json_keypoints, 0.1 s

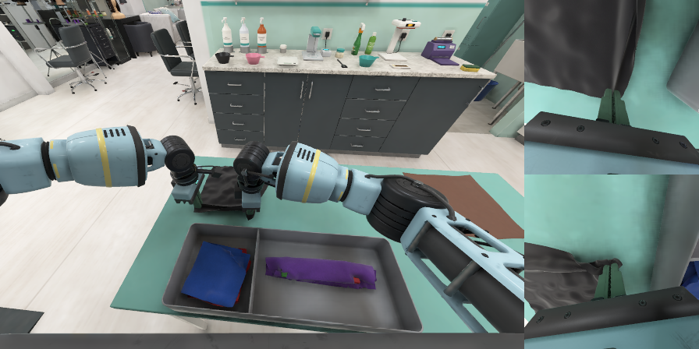R 506 37 851, 1 7 -100, -100 -6 -2, 2. L 534 208 847, 0 -1 -100, -99 11 0, 2. Base. Head 0 46. Camera 178 0 1348, 70 0 -72, 0 -100 0
{"right": {"points": [504.5, 28.8, 970.7, 517.0, 37.9, 851.2, 495.5, 36.6, 850.8]}, "left": {"points": [534.4, 209.2, 967.0, 523.4, 209.2, 847.0, 545.6, 206.9, 847.0]}, "base": [0.0, 0.0, 0.000], "head": [-0.001, 0.801]}

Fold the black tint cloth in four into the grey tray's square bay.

{"right": {"points": [504.6, 28.6, 970.8, 520.6, 37.7, 851.4, 492.1, 36.3, 850.9]}, "left": {"points": [534.6, 209.2, 967.2, 516.1, 210.1, 847.2, 553.2, 206.1, 847.3]}}
